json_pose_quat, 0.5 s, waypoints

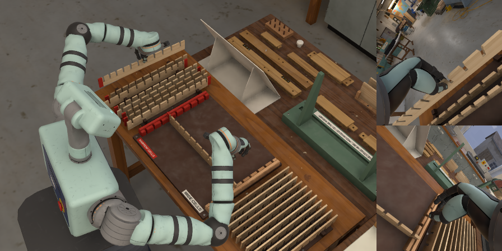R 559 -95 152, -1 0 -100, 99 17 0, 19, tips 12 24 105, 18 55 105, 3 55 105. L 466 549 116, 0 -1 -100, 17 -99 1, 2, tips 12 -31 104, 18 -45 106, 4 -46 105. Base. Camera -51 -904 1585, 28 55 -78, 89 -46 0
{"right": {"position": [0.559, -0.095, 0.152], "rotation": [0.002, -0.644, -0.765, 0.001], "gripper": 0.019, "thumb": [0.012, 0.024, 0.105], "index": [0.018, 0.055, 0.105], "middle": [0.003, 0.055, 0.105]}, "left": {"position": [0.466, 0.549, 0.116], "rotation": [0.004, 0.996, 0.086, 0.002], "gripper": 0.002, "thumb": [0.012, -0.031, 0.104], "index": [0.018, -0.045, 0.106], "middle": [0.004, -0.046, 0.105]}, "base": [0.000, 0.000, 0.000]}

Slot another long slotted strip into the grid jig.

{"right": {"position": [0.558, -0.095, 0.152], "rotation": [0.002, -0.643, -0.765, 0.001], "thumb": [0.013, 0.023, 0.105]}, "left": {"position": [0.494, 0.365, 0.138], "rotation": [0.002, 0.978, -0.209, 0.004], "gripper": 0.000, "thumb": [0.014, -0.042, 0.101], "index": [0.017, -0.037, 0.102], "middle": [0.004, -0.043, 0.104]}}
